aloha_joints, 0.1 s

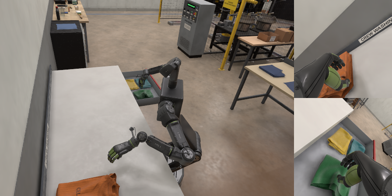R joints 87 99 -111 102 55 -57 80, 325 -593 809, -7 14 -99, 48 -86 -15, 32, tips 15 24 124, 21 71 125, 4 73 125, -13 69 122, -27 72 110. L joints -56 50 60 139 27 -61 53, 323 517 961, 35 23 -91, -75 -51 -42, 43, tips 15 -18 124, 21 -76 125, 4 -76 125, -12 -76 121, -28 -79 109. Torso joints 385. Base. Camera 90 1290 2001, 7 -81 -58, -99 -14 8
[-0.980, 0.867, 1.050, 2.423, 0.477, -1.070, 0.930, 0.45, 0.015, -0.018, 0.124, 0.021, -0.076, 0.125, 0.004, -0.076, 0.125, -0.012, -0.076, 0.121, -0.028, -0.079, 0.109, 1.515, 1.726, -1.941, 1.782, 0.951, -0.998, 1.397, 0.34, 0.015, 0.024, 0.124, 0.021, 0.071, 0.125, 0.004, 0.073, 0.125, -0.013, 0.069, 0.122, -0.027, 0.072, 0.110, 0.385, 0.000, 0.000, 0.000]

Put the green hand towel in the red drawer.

[-0.980, 0.867, 1.051, 2.423, 0.477, -1.070, 0.930, 0.45, 0.015, -0.018, 0.124, 0.021, -0.075, 0.125, 0.004, -0.076, 0.125, -0.012, -0.076, 0.121, -0.027, -0.078, 0.109, 1.493, 1.696, -1.966, 1.794, 0.915, -0.980, 1.464, 0.27, 0.015, 0.026, 0.124, 0.021, 0.067, 0.125, 0.004, 0.068, 0.125, -0.013, 0.066, 0.122, -0.027, 0.069, 0.110, 0.385, 0.000, 0.000, 0.000]
